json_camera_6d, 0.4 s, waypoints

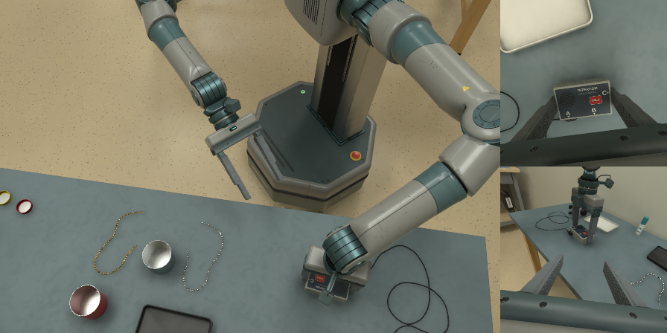R 30 45 1071, 50 87 6, -84 49 -24, 82. L 186 275 1057, 2 47 88, -96 -24 16, 100. Camera 1089, -2 -47 -88
{"right": {"position": [0.030, 0.045, 1.071], "rotation": [0.235, -0.068, -0.970, -0.836, 0.495, -0.237], "gripper": 0.082}, "left": {"position": [0.186, 0.275, 1.057], "rotation": [-0.289, 0.849, -0.443, -0.957, -0.244, 0.156], "gripper": 0.100}}

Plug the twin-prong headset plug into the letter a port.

{"right": {"position": [0.030, 0.044, 1.070], "rotation": [0.238, -0.072, -0.969, -0.834, 0.496, -0.241], "gripper": 0.082}, "left": {"position": [0.186, 0.275, 1.057], "rotation": [-0.285, 0.851, -0.442, -0.958, -0.242, 0.153], "gripper": 0.124}}
